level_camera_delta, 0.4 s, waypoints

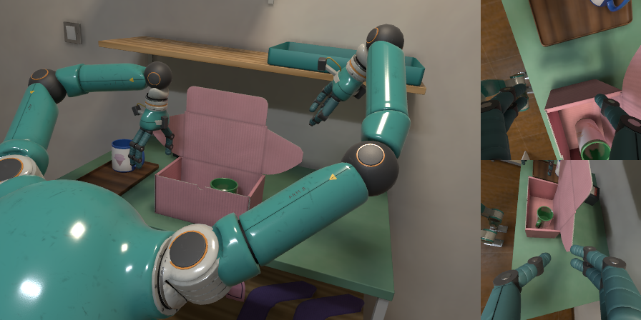R 211 244 919, -38 81 43, 29 -34 89, 29, tips 0 -24 146, 12 22 147, -12 22 147. L -211 435 1021, -7 100 7, 58 -1 81, 105, tips 0 62 145, 12 -60 147, -12 -60 147. Base. Camera 595, 4 38 92, 100 -9 0

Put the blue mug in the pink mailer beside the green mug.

R500500500500500500499t500500500i500500500m500500500 L396513589499471501501t500500500i500499500m500500500
